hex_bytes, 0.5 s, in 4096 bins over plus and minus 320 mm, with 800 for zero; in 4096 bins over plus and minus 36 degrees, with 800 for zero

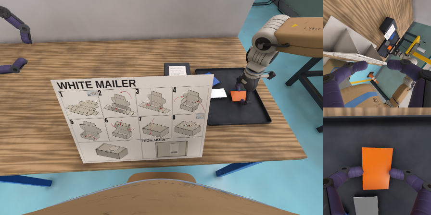R 357 524 391, 14 99 1, -1 1 -100, 44, tips 0 -32 131, 0 28 130. L -293 205 275, 67 69 27, 43 -66 62, 32, tips 0 25 130, 0 -24 130. Base. Head 0 57. Camera 535, 0 84 54, 100 0 0

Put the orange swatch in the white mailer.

7FF8315BC8248016B3C598008008008008008007FD8007FF800800800BE4800800800800800800800800800800800
